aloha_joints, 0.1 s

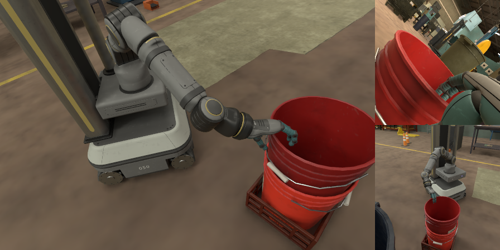R joints 73 51 14 73 67 38 -105, 445 -474 428, 37 -8 -93, 91 -19 38, 51, tips 13 10 104, 18 73 104, 3 74 106. Torso joints 43. Camera 224 -796 886, 1 71 -71, 98 -16 -15
[1.279, 0.897, 0.245, 1.270, 1.170, 0.672, -1.831, 0.63, 0.013, 0.010, 0.104, 0.018, 0.073, 0.104, 0.003, 0.074, 0.106, 0.043]

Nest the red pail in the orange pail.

[1.251, 0.785, 0.192, 1.232, 1.081, 0.768, -1.654, 0.68, 0.013, 0.006, 0.104, 0.018, 0.073, 0.105, 0.003, 0.074, 0.105, 0.043]
